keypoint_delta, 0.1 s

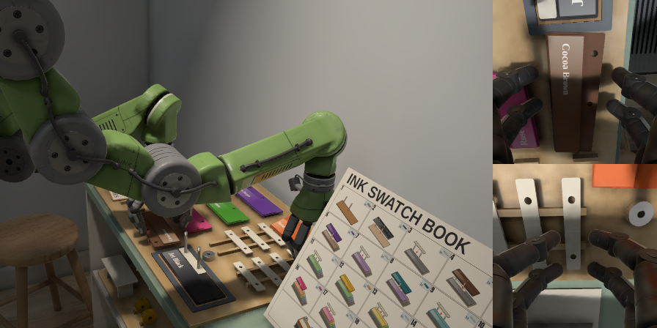R 158 585 967, 0 100 0, 87 0 49, 25, tips 18 -21 146, 18 21 146, -18 20 147, -18 -20 147. L -152 583 1066, 2 100 -6, -91 0 -40, 68, tips 18 42 147, 18 -42 146, -18 -42 146, -18 42 147. Base. Camera 1368, 2 38 93, 100 -5 0

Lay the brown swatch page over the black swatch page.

R500513500500500501500500500t500500500i500500500m500500500r500501500 L500513500496499498504499503t500500500i500499500m500500500r500500500 B500500500
